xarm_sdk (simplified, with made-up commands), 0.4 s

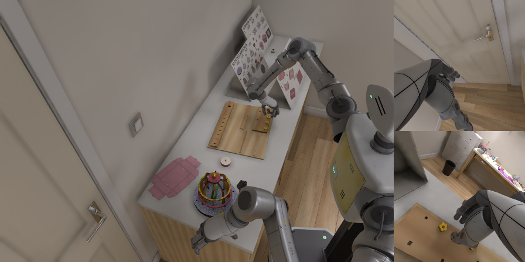R 288 -680 76, 3 -1 -100, -97 25 -3, 27, tips 15 29 134, 26 72 135, 7 72 136, -11 44 71. L 569 248 414, 0 0 -100, -96 -29 0, 104, tips 9 10 133, 25 -112 135, 6 -113 135, -11 -113 131. Base. Camera 531 625 1310, 11 -68 -73, -99 -8 -7
right.set_servo_cartesian([287.7, -680.4, 75.5, -178.1, -0.1, -104.4])
right.set_gripper_position(225)
right.move_thumb(15.0, 28.7, 134.0)
right.move_index(25.9, 72.3, 135.2)
right.move_middle(7.0, 72.5, 135.5)
right.move_ring(-10.6, 43.6, 71.2)
left.set_servo_cartesian([568.7, 247.9, 414.3, 179.9, -0.1, -72.9])
left.set_gripper_position(850)
left.move_thumb(8.8, 9.9, 133.1)
left.move_index(24.9, -112.4, 134.9)
left.move_middle(6.5, -112.6, 135.3)
left.move_ring(-11.3, -113.2, 131.3)
base.move(0.0, 0.0, 0.0)

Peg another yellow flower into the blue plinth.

right.set_servo_cartesian([288.0, -679.9, 56.2, -177.9, 0.0, -104.5])
right.set_gripper_position(228)
right.move_thumb(14.7, 28.7, 134.0)
right.move_middle(7.0, 72.6, 135.5)
right.move_ring(-10.6, 43.9, 70.4)
left.set_servo_cartesian([568.9, 248.0, 414.5, 179.8, -0.1, -72.9])
base.move(-0.2, 0.1, 0.0)
